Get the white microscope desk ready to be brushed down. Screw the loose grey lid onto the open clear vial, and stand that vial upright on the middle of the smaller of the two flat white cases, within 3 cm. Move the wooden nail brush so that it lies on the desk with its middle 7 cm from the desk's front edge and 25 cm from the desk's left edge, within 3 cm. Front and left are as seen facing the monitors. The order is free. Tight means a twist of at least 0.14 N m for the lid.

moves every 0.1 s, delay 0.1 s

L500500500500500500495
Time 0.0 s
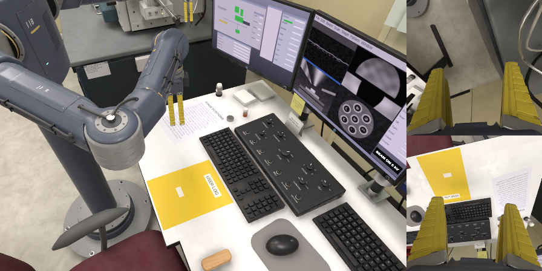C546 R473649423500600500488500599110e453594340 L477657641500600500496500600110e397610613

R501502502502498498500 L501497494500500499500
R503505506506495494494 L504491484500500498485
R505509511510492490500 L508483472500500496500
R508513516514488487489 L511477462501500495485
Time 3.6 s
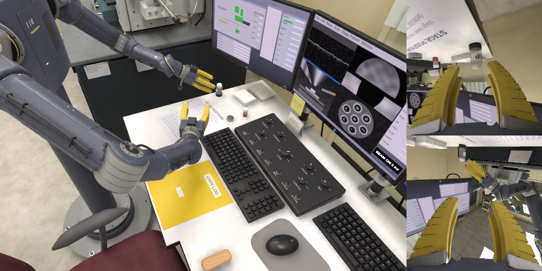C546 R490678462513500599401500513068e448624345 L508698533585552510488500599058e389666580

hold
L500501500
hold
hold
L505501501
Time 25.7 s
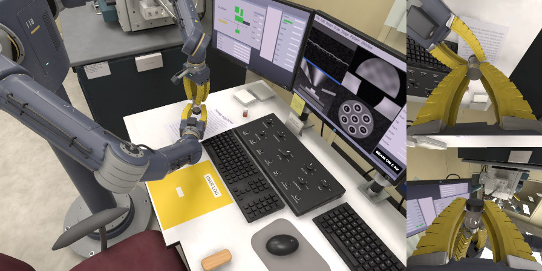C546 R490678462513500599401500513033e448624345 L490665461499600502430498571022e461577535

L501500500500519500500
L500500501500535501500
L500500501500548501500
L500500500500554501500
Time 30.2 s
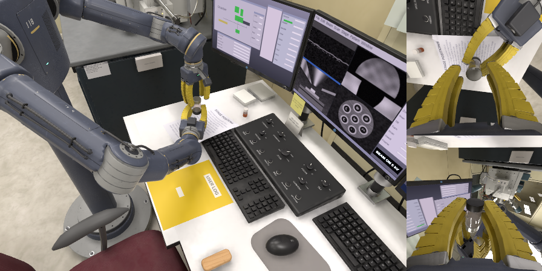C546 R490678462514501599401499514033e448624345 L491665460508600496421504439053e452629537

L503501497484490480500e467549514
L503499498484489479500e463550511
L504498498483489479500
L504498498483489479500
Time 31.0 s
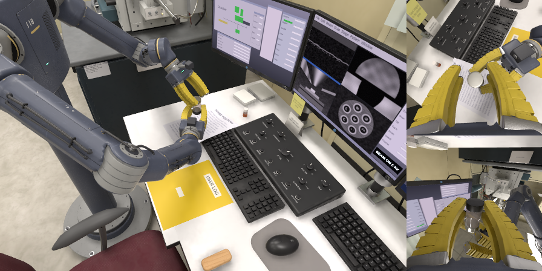C546 R490678462514501599401499514033e448624345 L494664459565568465447507415053e423664547

L498497502485491480500e453531502
L498498502487492482460e458526499
L498499501491494487460
L499500500496497493460
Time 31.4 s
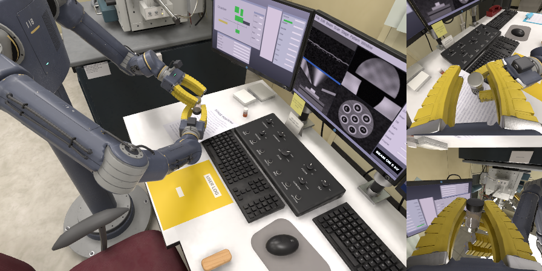C546 R490678462514501599401499514033e448624345 L493663460584541464460501408053e405676548

L500500500499500498460
L500501499499500500460
L500500500500500500466
L500500499500500500500
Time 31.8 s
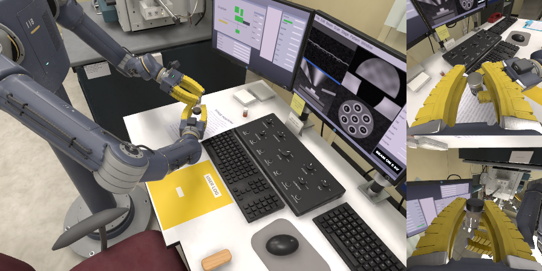C546 R490678462514501599401499514033e448624345 L493663460585537464461500408032e401678548

hold
hold
R499500500500500500534
hold
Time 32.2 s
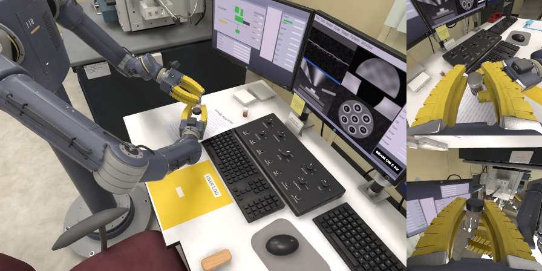C546 R491678461514501599401499514033e448624345 L493663460585538464461501408032e401678548

hold
hold
hold
hold
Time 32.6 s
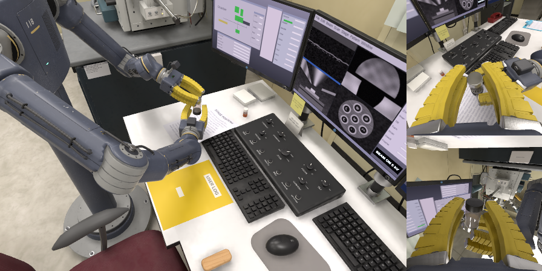C546 R490678462514501599401499514049e448624344 L493663460585538464461500408031e401678548

R501500500
hold
hold
R500500500e495507497
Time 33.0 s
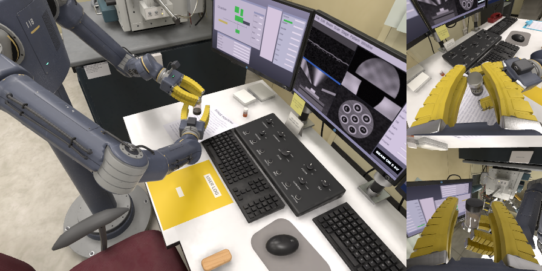C546 R490678462514501599401499514067e448624345 L493663460585538464461500408031e401678548

Re491513495
Re490515494
Re490514495
R499500494e490510492 L501500506
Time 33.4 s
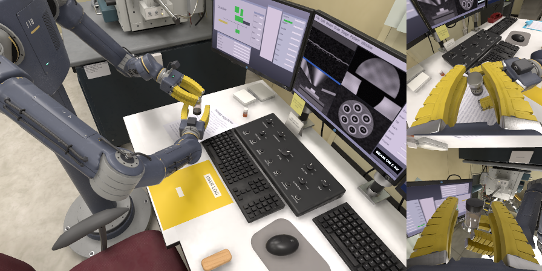C546 R490678462514501599401499514067e445628343 L493663460585538464461500408031e401678548

R497500480 L503500517
R499500467499502503500 L507501528500498500500
R504502461497507510500 L514503536500495500500
R511504460495512518500 L520507538500490500500e492500509
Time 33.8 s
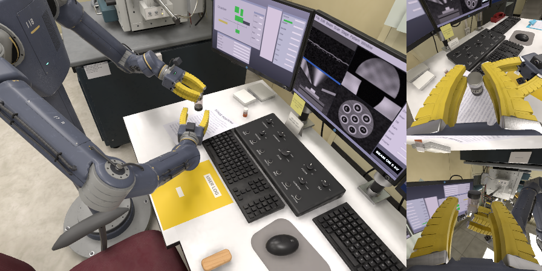C546 R490678452517503599402496517067e440629336 L495663468586538466463500407031e401676553

R515505461494516523500 L524510535500485500500
R517505462494518525500 L526512531501481500500
R517506462494520526500 L527513529501480499500
R517505462496521526500 L528514527501480499500
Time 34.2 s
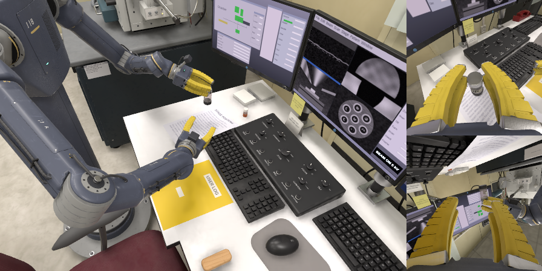C546 R496680435536520591415466541067e434622324 L506667483591538485484500401031e399677553

R516505461497521526500 L528515527501480500500
R515506461498522525500 L528514527501479500500
R513506461500523524500e464525483 L528514527501480500500
R511506459501524523500e463530487 L528513527501480500500
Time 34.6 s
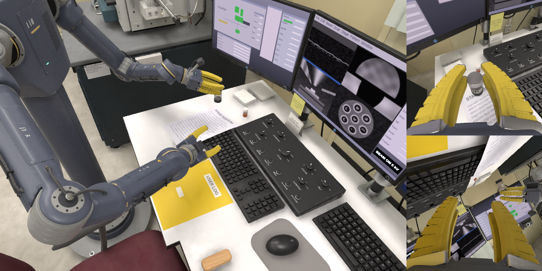C546 R503683419552540576450442564067e424621315 L518673495592537512512501401031e400680541

R512506458501525522500 L528514527500480500500
R511506458502526522500 L528514527500480499500
R510506458503526521500 L528513525501480499500
R509506459503527520500 L526512524501480500500
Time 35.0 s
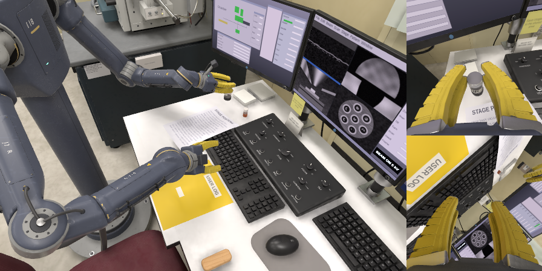C546 R507685401560556557498430572067e411631310 L530679506585537537539501408031e407680530

R508506460504527520500 L525511523501481500500
R507506460504528519500 L524511522500485500500
R505507460504528518500e501494497 L525511522500491500500
R504507461505528517500e502491497 L527511523
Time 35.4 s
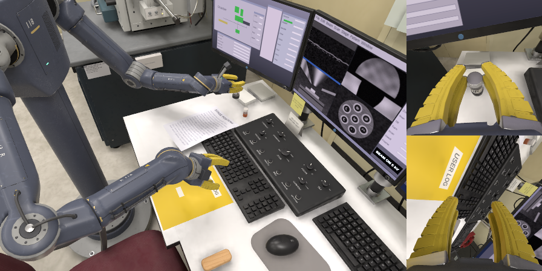C546 R510688384560571536545432558067e408632309 L541684516574536556560502420031e418674518

R504506461505529517500 L528511523
R502506462505529516500 L525509521
R501505462505529515500 L519507515
R500506463505529515500 L512504509
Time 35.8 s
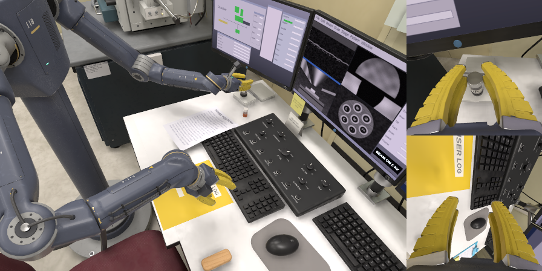C546 R511690367553582519578443526067e409629308 L552688526573536558562502421031e427666521

R500506463506530515500 L506502503
R499506464506530514500 L502501501
R499506465505530514500
R498506466504530514500
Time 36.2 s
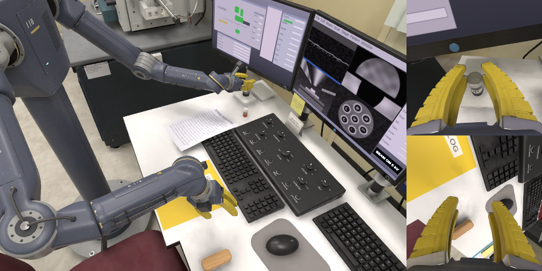C546 R510693351540591506591461484067e411627308 L554689527573536557561502421031e429664521

R497506466504530513500
R497505466505530512500
R497505467505531512500
R496505469504531513500
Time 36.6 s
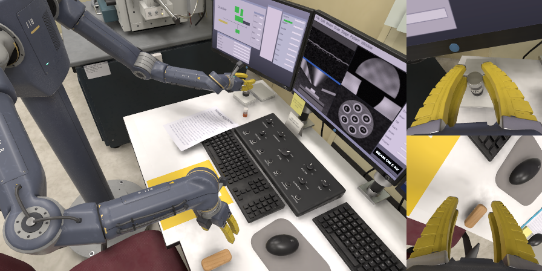C546 R509695337523597500579481442067e414626309 L554689527573536557561502421031e429664521

R495505470503530513500
R496504472503528512500
R497503477502523509500
R498502486501516506500
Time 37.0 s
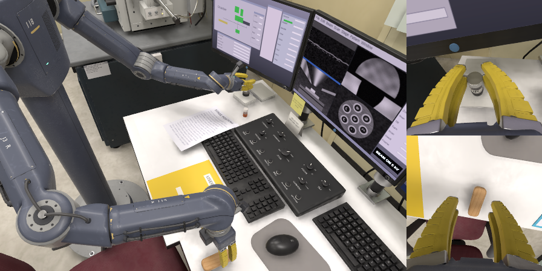C546 R507697324505600500549498413067e419625313 L554689527573536557561502421031e429664521

R499501493500508503500
hold
hold
R500500500500500500500
hold
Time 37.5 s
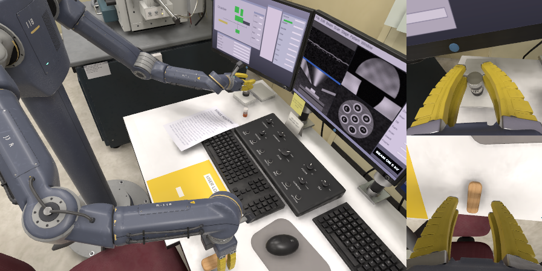C546 R507698322501600500540500408067e422624314 L554689527573536557561502421031e429664521

hold
R499507500500500500497 L500502500
R498514500 L500503500
R498521499 L500504500
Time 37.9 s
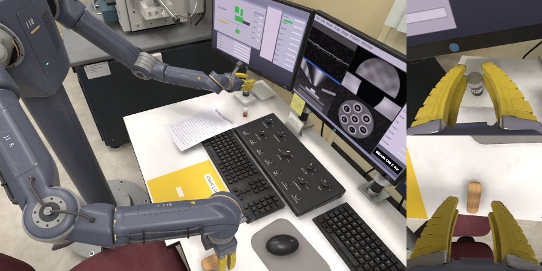C546 R507698322501600500540500408067e422625314 L554690527573536557561502421031e429664521

R498524499500500500493 L500504500
R499524500 L500504500501500500500
R499520500 L500503500
R500515500 L500502500
